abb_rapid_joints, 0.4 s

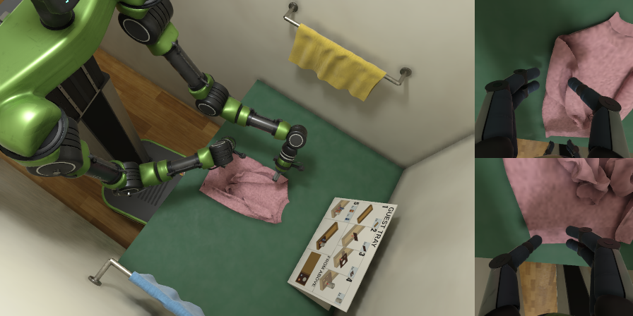R joints -40 7 94 32 -77 127, 403 125 855, -1 -1 -100, 5 -100 1, 37, tips 0 -27 146, 12 27 147, -12 27 147. L joints 2 28 65 40 -93 91, 634 166 862, 0 0 -100, 0 -100 0, 44, tips 0 31 146, 12 -30 147, -12 -30 147. Torso joints 678. Base. Camera 537 -327 2170, -6 34 -94, 91 40 9
T_ROB_R: MoveAbsJ [-40.3,7.2,93.7,31.5,-76.7,126.6], vmax, fine, tool0;
T_ROB_R: g_MoveTo 36.9;
T_ROB_R: Set_thumb [0.0,-27.4,145.6];
T_ROB_R: Set_index [11.5,26.6,146.7];
T_ROB_R: Set_middle [-11.5,26.6,146.9];
T_ROB_L: MoveAbsJ [1.6,27.8,65.2,40.0,-93.5,90.6], vmax, fine, tool0;
T_ROB_L: g_MoveTo 43.7;
T_ROB_L: Set_thumb [0.0,30.9,145.5];
T_ROB_L: Set_index [11.5,-29.6,147.0];
T_ROB_L: Set_middle [-11.5,-30.1,146.7];
Set_torso [677.7];
Set_base [0.0,0.0,0.0];

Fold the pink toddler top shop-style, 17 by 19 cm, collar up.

T_ROB_R: MoveAbsJ [-43.9,10.5,88.3,30.7,-72.9,128.0], vmax, fine, tool0;
T_ROB_R: g_MoveTo 37.0;
T_ROB_R: Set_thumb [0.0,-26.7,145.6];
T_ROB_R: Set_index [11.5,25.9,146.6];
T_ROB_R: Set_middle [-11.5,25.9,146.9];
T_ROB_L: MoveAbsJ [1.5,28.0,65.1,40.1,-93.4,90.7], vmax, fine, tool0;
T_ROB_L: g_MoveTo 43.9;
T_ROB_L: Set_index [11.5,-29.7,146.9];
T_ROB_L: Set_middle [-11.5,-30.2,146.7];
